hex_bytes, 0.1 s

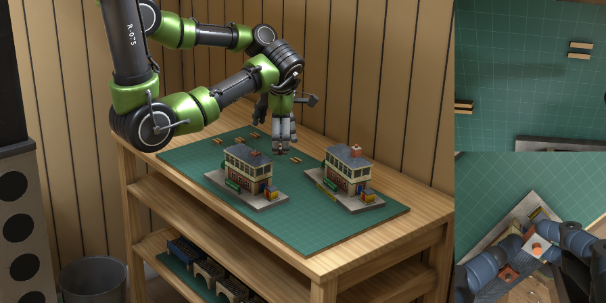R 114 709 1491, 1 100 -4, -4 -4 -100, 12, tips 0 -15 146, 12 14 147, -12 16 147. L 119 770 1728, 0 100 0, 59 0 -81, 126, tips 0 74 145, 12 -73 146, -12 -73 147. Base. Camera 862, -1 44 90, 100 1 0

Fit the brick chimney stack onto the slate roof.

75E7AD82F80380884CFFF800800800800800800800800800800800800800800800000800800800800800800800800800800800800
